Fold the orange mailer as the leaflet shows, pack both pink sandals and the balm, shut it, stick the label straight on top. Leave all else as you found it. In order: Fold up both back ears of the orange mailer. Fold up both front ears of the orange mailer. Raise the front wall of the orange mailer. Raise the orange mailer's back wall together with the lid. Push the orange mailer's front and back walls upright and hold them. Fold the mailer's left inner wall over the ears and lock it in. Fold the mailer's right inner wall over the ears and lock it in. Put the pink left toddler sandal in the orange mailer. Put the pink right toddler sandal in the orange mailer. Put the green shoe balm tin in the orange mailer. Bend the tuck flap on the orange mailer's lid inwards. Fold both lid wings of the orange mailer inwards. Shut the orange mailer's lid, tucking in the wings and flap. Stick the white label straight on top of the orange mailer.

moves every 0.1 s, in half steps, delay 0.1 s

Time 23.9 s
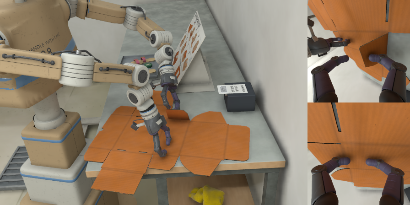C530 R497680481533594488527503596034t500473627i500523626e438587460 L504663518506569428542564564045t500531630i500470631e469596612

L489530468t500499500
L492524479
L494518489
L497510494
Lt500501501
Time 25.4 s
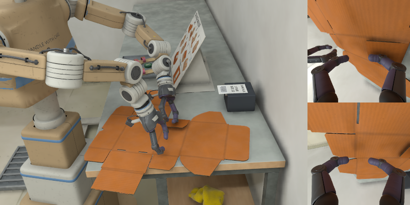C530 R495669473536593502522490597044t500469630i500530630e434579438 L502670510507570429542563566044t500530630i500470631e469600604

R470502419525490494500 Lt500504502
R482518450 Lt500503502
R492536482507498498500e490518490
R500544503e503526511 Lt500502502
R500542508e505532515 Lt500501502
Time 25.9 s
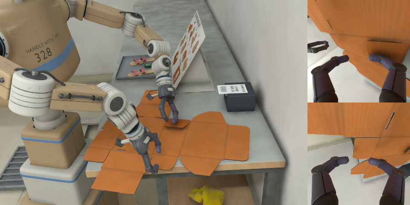C530 R490672458539590520515473595044t500469630i500530631e422582418 L501670510507570429542562566045t500532630i500470631e469600604

R502526513e509520517
R502508518
R503498520
R503496520
R502498516
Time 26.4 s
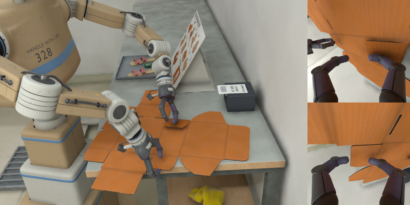C530 R491678461539590520515472595044t500469630i500530631e424586421 L502670510507570429542562566044t500531631i500470631e469600604

R500496511
R500496508t500502499
R500494506t500503499
R500490506t500504499
R500486506t500505499 Lt500501501
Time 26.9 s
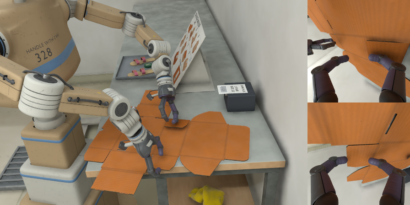C530 R491678463539590519516473595047t500466631i500530631e425586422 L502670510507570429542562566045t500531631i500470631e469600604

R500478508t500506499
R500470508
R502466513t500507498
R503466517t500507498
R503466520t500507498
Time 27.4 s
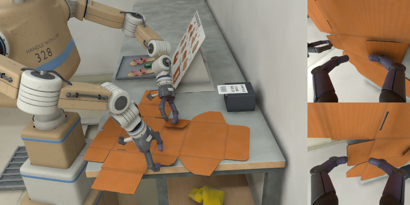C530 R491673463539590519516473595047t500466631i500530631e425583421 L502670510507570429542562566045t500531631i500470631e469600604

R503468523t500507498
R500480511t500507498
R497488494
R491502478t500503500
R489514468
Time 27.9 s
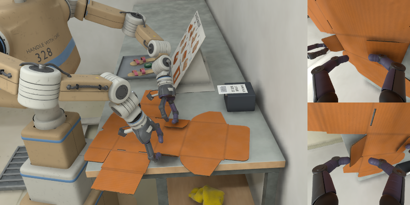C530 R492667466539590519515473595040t500473629i500530631e425580421 L502670510507570429542562566044t500530631i500470631e469600604

R492528473t500497501
R498534484t500496501 Lt500502501
R500538494t500496501e507518513
R500536497e505520513
R500522503e503518511
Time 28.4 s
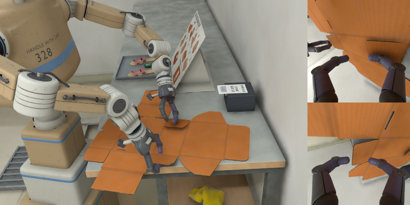C530 R491675460539590520515472595043t500471630i500530631e423584420 L502670510507570429542562566044t500530631i500470631e469600604

R500508508t500499500e506508511
R500500511 Lt500502501
R502494510
R500484508508496497500
R499472507520492494500
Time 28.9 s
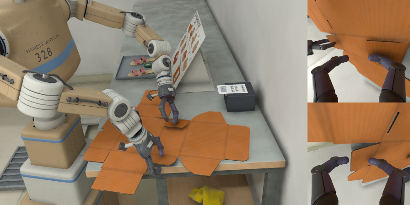C530 R492678462539590520515473595044t500469630i500530631e424585422 L502670510507570429542562566044t500530631i500470631e469600604

R497460509529490492500
R498452514532488492500
R502452524532486492500
R505454535534486491500
R508462544529488492500
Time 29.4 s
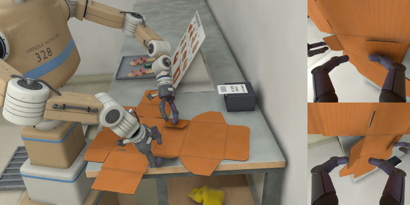C530 R492668466542580544504450587045t500468630i500530631e418585414 L502670510507570429542562566045t500531631i500470631e469600604

R510472551522492494500
R514488560513496495500t500501500
R516502567
R514516566
R513526556t500501501
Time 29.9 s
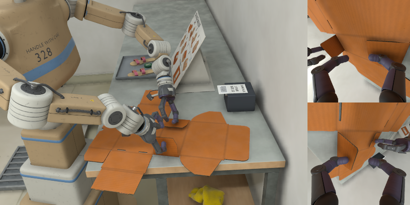C530 R496662481542569559496436577044t500469630i500530631e420589417 L502670510507570429542562566045t500531631i500470631e469600604

R510530545
R505530532
R503526520
R500516508 L496504499
R497492497493502502500e509484503 L502490504501500499500
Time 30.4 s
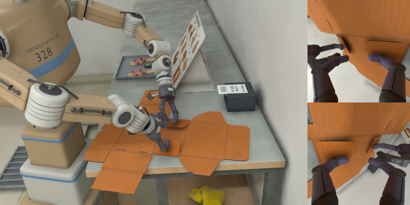C530 R498670492542569559496436577044t500470631i500530631e425595427 L502670510507570429542562566044t500530631i500470631e469600604

R494474489487506505500t500499500e508466494 L510474512510496498500
R494456472480508506500e507448487 L515456531518492495500
R486450457475510506500t500499500e508440486 L514450546524490492500
R483452440471510508500t500499500 L514452560528490491500t500499499
R481460433472510506500 L517460566528490494500
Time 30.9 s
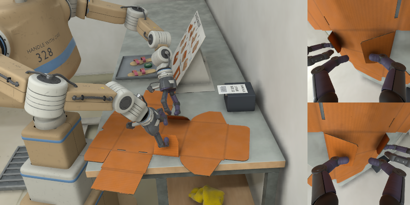C530 R497664486542578546503448585044t500470630i500530631e426585424 L505663516513578439540552575046t500532632i500470631e471593606

R487476455482506505500 L513476545517494497500t500499498
R494490483 L505490518507498498500t500500499
hold
hold
hold
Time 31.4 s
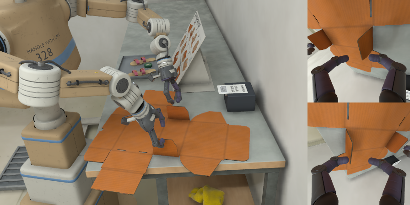C530 R495659477541585534509460591044t500469630i500530631e426578421 L508659525519585450538540583045t500531630i500470631e472587609

hold
hold
hold
hold
R476496505499502507500 L478496506503498506500
R451494511499502513500 L457496514507498510500e501488501
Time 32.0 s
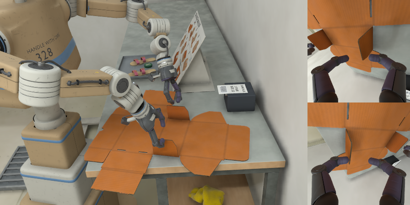C530 R495659477541585533509460591044t500469630i500530631e426578421 L507659525518585451538540583045t500531630i500470631e472586609

R427494519498502520500 L434494520512498514500
R412496524498502526500 L421496525513498518500
R404504525494502530500 L419502533513500521500
R405510528490500531500 L422506542512500522500
R406516532487500531500e527490539 L425512550512500522500
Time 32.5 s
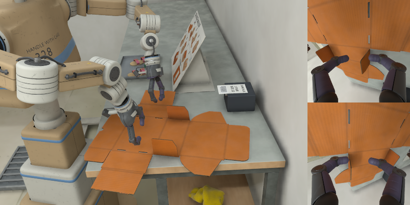C530 R473659482523593529519466592044t500469630i500530631e425575421 L489659532506591460531537588045t500531630i500470631e472584611

R409520532485500533500 L431516556512500522500
R409522532485500533500 L434518558512500522500
R408524534487500534500 L434518558512500522500
R410526534485498533500 L434518556510500521500
R417532535482498530500 L432518557509500522500
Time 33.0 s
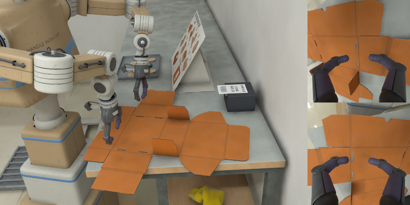C530 R449666490494598517527485595044t500469630i500530631e432576432 L471664547488594469524533591045t500531630i500470631e470586619

R449554537479498522500 L435518557509502522500e491506527
R477572536478496515500e523540604 L438520554510502521500
R496558521486496506500 L461530532507500513500
R499534507 L483540509
R498518496 L494544494
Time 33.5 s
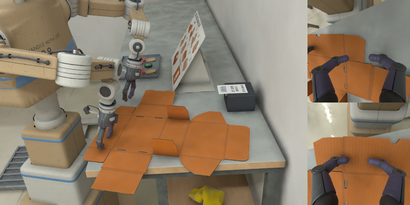C530 R439679498479598502525504597043t500469630i500528628e437584453 L457671560473593476519530594045t500531630i500470631e467589626

R498514493500502500500i500503503 L498542490
Ri500503505 L497526486
L494506480
R498512496500500500500t500501503i500503506 L494504475
Ri500504507 L492504476t500499501
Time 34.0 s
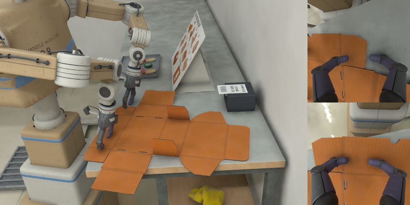C530 R439680498479598502525504597043t500469628i500529627e437585453 L456678557473594477519528594046t500532629i500470631e467594622

Rt500501503 L494502480t500498501
Ri500505507 L494502486
Rt500501503i500506507 L494500489t500497502
L494498489t500496502
Ri500507508 L494494489
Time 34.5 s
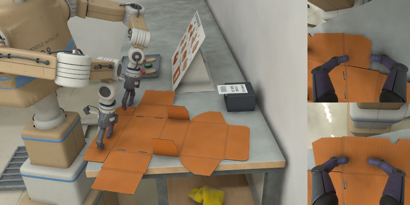C530 R439679498480598502525503597043t500468630i500528628e437585453 L456677555474594478519528594048t500534629i500470631e468594619

Ri500508508 L494490489t500494501
Ri500509508 L493482490
L493472490t500492499
Rt500502502i500510508 L494466486t500490498
Ri500511508 L494464480t500489498
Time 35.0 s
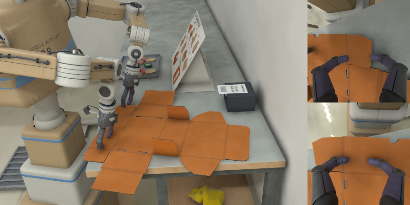C530 R439679498480598502525503597043t500469630i500528629e437584453 L455674554473594477519528594050t500536632i500470631e468593620

L492464476t500489497
Ri500512508 L492468476t500488496
L495478485t500487496
Ri500513508 L500488497t500488496
Rt500501501 L505502515
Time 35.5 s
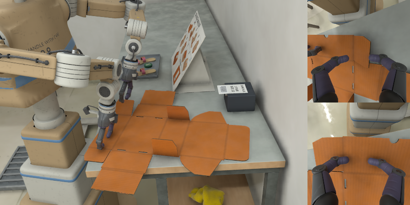C530 R439679498480598502525503597043t500469631i500529630e437584453 L454667552473594477519528594043t500530629i500470631e470589618

Ri500513508 L508516527t500496499
Rt500500501i500513508 L504526525t500505502
Ri500514508 L499534513t500508502
L499538504t500507502
Rt500500501i500515508 L497536503
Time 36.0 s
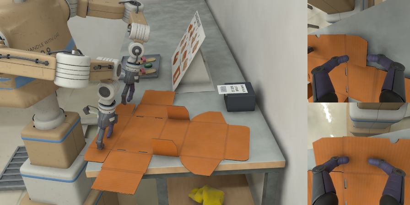C530 R439679498480598503525503597043t500470630i500529630e437584453 L456674557473593476519529594043t500529629i500470631e467592623

L497520497
L497506489
Ri500516509 L495500485
L495498485497500500500
Rt500499501i500517509 L497486489489498503500
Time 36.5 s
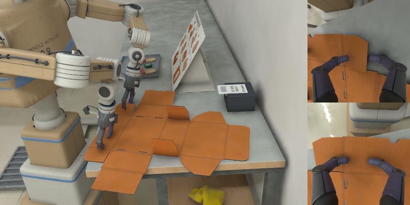C530 R439679498480598503525502597043t500470630i500529630e437584453 L455677556473593477519529594045t500531630i500470631e467595622

Ri500517508 L497474492478496506500e487492543
L495460490469494509500
L495452485466492509500
R498516496i500518508 L494452475463492509500
L491454466463492509500
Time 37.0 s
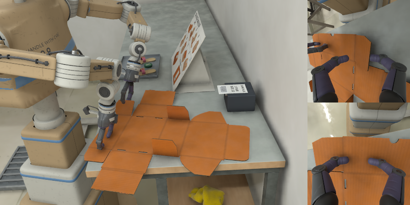C530 R439679498480598503525502597043t500469630i500529629e437585452 L454669552469584455512551585045t500532630i500470631e463594632

Rt500499500 L487460455469494509500
Ri500519508 L486472445476494508500t500499500
L484488438486496503500
L481502433
L481516435t500499500
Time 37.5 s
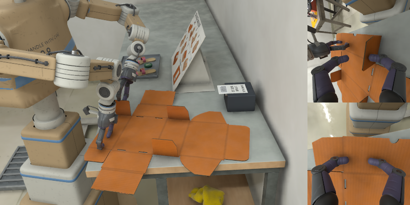C530 R439679498480598503525502597043t500469630i500529629e437585452 L451662538467570437505568573045t500531630i500470631e460597635

Rt500499501i500520508 L483526442
L486530457
L489530468
L492526479
Ri500520508 L495520487
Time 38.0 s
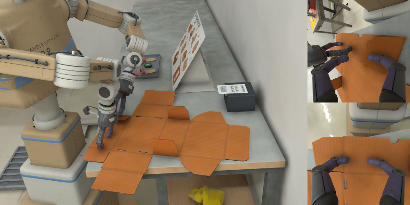C530 R439679498480598503525502597043t500469630i500529629e437585452 L448669526467570437505568573045t500531630i500470631e462605623

hold
Rt500498501
L497508494t500502501
Ri500521508
R498512496 Lt500503502
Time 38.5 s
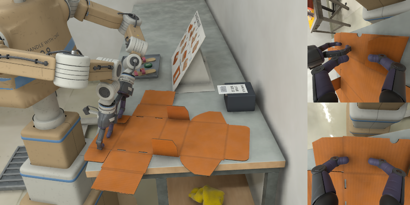C530 R439679498480598503525502597043t500469630i500529629e437585452 L448670525468571438505567574043t500529629i500470631e463605621

R497496492500502500500t500498502 L497504494
R495476485506504500500i500521507 Lt500504502
R489452473513504498500t500501500 Lt500504502
R485438458518504495500t500502499i500499499 L497504497t500503503
R481452435524506492500i500485495
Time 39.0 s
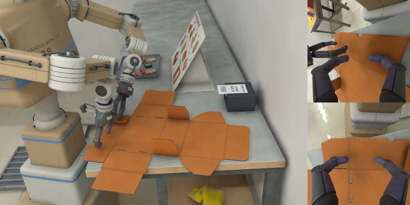C530 R438672494482598510527495596064t500468631i500549637e436582444 L448670525468571438504567574044t500530630i500470631e463605621

R479480420525506494500i500483495
R476494412528506494500t500500499i500488495e412500372
R479500417525504494500i500494498
R486518448517502497500 Lt500502501
R494538480
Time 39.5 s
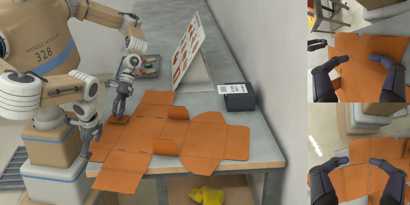C530 R434669474489594533531472591045t500469630i500531631e417580412 L448670525468572438505567574045t500531631i500470631e463605621

R500546500
R500542508
R500526514
R503508520
R505502524
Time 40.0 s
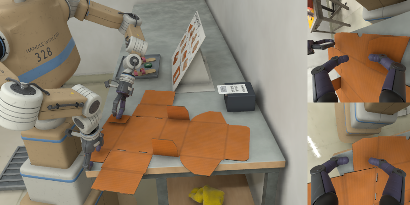C530 R434678475488593534531471591044t500469629i500530631e415586411 L448670525468572438505567574045t500531631i500470631e463605621

R505502524
R502502518t500500502
R502500513
R500500511
R499498510t500503502 Lt500501501
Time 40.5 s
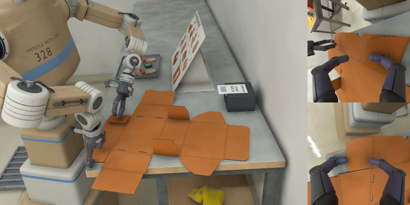C530 R435677478488594533531472591048t500466629i500530631e418587414 L448670525468572438505567574045t500531631i500470631e463605621

R500496508t500504502
R499492507t500506501
R499482510
R499472510t500508499
R500466514t500509498
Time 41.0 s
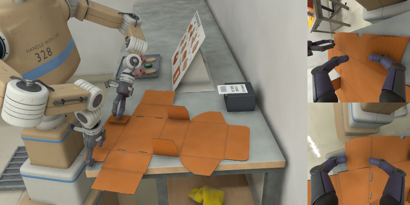C530 R435675478488594533531472591049t500465632i500530631e418586414 L448670525468572438505566575045t500531631i500470631e463605621

R501464520
R502466524t500510497 Lt500501501
R502470524t500511497
R500478514t500511497
R496488502
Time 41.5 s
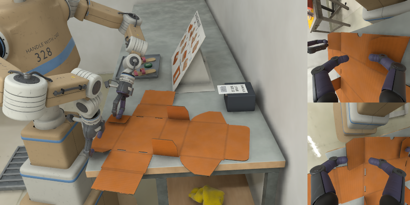C530 R435667480489594533531472591046t500468630i500530631e419581414 L448670525468572438505566575045t500531631i500470631e463605621

R493504485e485494483
R491516472 Lt500501501
R491526475t500498501
R493534487t500494501
R494538494t500494501
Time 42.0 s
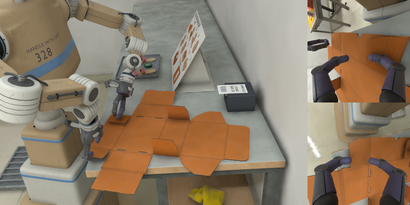C530 R434671476489593534531471591039t500475629i500530631e416582411 L448670525468572438505567574044t500530631i500470631e463605621

R497536497t500496500
R497522503
R502506510t500499500
R502500513
R502498513501502499500
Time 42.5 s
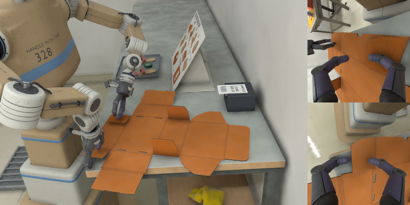C530 R434677477488593534531471591045t500469630i500530631e416586412 L448670525468572438505567574044t500530631i500470631e463605621

R502486510511504497500
R500474508522504494500
R500460508531506491500 Lt500502501
R503452514534508491500
R506450522537508491500 Lt500502501
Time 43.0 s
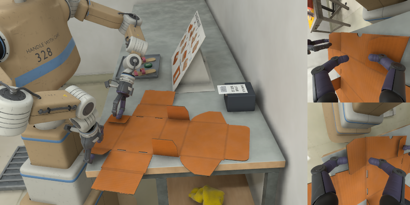C530 R435671480495587549533455583045t500469630i500530631e410586407 L448670525468572438505567574044t500530631i500470631e463605621

R508454532537506491500
R512464542531506491500
R514474552525506494500t500501500
R514488560e522516518
R514502563e542516531
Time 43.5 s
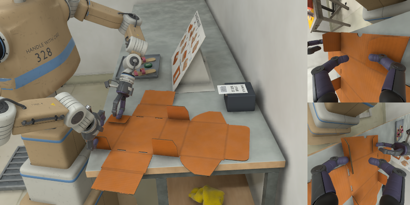C530 R439662491504571570533433566045t500468630i500530631e402589402 L448670525468572438505567574045t500531631i500470631e463605621

R514516563501500499500t500501500e543522538
R514526558
R510530545
R506530531
R503526520
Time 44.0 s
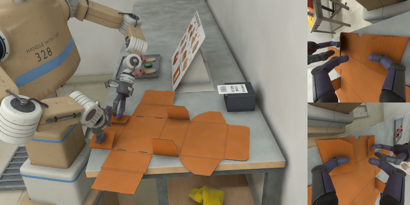C530 R442668505504570571532432566044t500469630i500530631e412595412 L448670525468571438505567574044t500530631i500470631e463605621

R500520511
R500510506
hold
Rt500498502
hold
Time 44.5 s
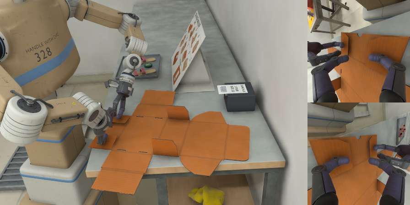C530 R443670507504572570533433567043t500471629i500530631e414597415 L448670525468572438505567574045t500531631i500470631e463605621

R499504504504500498500t500497502 L497504500t500498500i500505500
R499490499497498500500 L499492507501502499500
R495474490490496502500t500497502 L499480518511504497500t500493499i500505500
R488456475482494505500t500498501 L502470535522506494500i500505500e525454494
R482450458473494508500 L507472551529508492500i500505500
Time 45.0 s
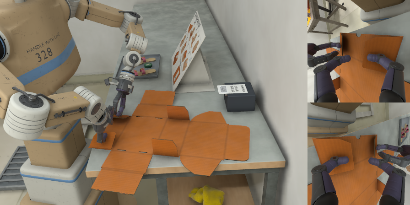C530 R443667505501576565533438571045t500468631i500530631e416595415 L448668528468576443507562578035t500526630i500474630e464603621

R477454440471494508500t500499500 L509484555534508491500t500498500i500505500
R481462435472496509500t500501499 L508498549535508492500t500498500i500505500
R506472464481518517500e514454505 L507506537537508491500t500498500i500505500
R533482503494542524500 L501510525537508491500t500497500i500505500
R547488526499554527500 L486514523537508491500t500496500i500505500e518470423
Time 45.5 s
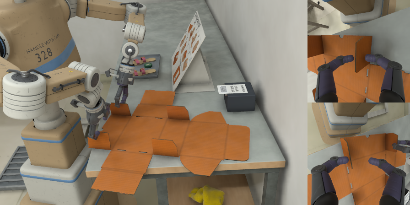C530 R441658494495587549544458580045t500469630i500530631e419580414 L451667540472592471517535592024t500522630i500482630e470592614

R550492531502556527500 L474512522535508489500t500496500i500505500e515464418
R550502534505556527500 L472506521531508491500t500496500i500505500e511464425
R550512537509556525500 L478500518524506492500t500496500i500505500e505470436
R551520540512556525500 L488498510514504497500t500496500i500505500e502480463
R553528542513558524500 Lt500496500i500505500
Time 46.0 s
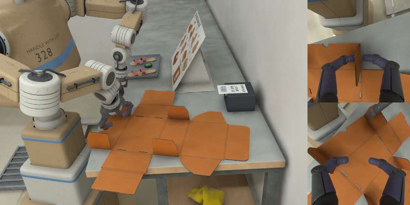C530 R456659503500584554586472544045t500469630i500530631e425584421 L446669546478598498525508597011t500516630i500489631e473584596

R552530544513556521500 L499498501t500496500i500505500
R551530543513554521500 Lt500496500i500505500
R551530543513556524500 Lt500496500i500504500
R549534544515554522500 Lt500496500i500501500
R544546547517544517500 Lt500499499i500503498
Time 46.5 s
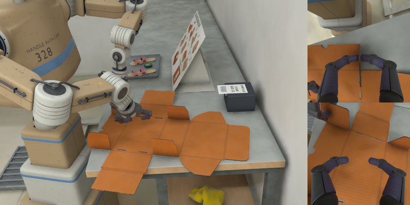C530 R470667514511578562599492493045t500469630i500530631e427596431 L446669546478598499525507597000t500511631i500494631e473583594

R532554547517530508500 Lt500498497i500507495
R518546531511516503500 Lt500496496i500510493
R503532511 Li500509494
R499522501 Lt500495497
R496518499
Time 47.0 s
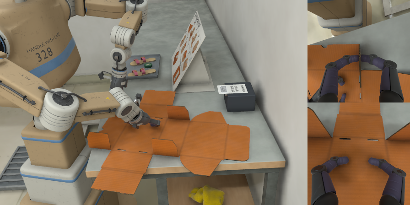C530 R477678522518572567597500474044t500469630i500530630e426607440 L446669546478598499525507597000t500510629i500495630e473583594

R494520497
R494520497 L499496501
R496520496t500501502i500501502 L504490498500500497500
Ri500501503 L511480497500500494500e504472496
Re502502504 L521474495498500493500e506458494
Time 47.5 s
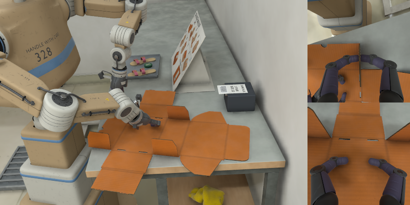C530 R477679523518571568596500474045t500468628i500530629e425608441 L447668546479598499525507597000t500510629i500495630e474582594

Rt500502503 L529472492498500493500e503450497
Ri500501504 L537472491497500492500e501454499
Rt500502503i500502504 L541476489497500492500e501464496
Rt500502503 L545482487497500492500
Rt500502503i500502504 L548488487498500490500
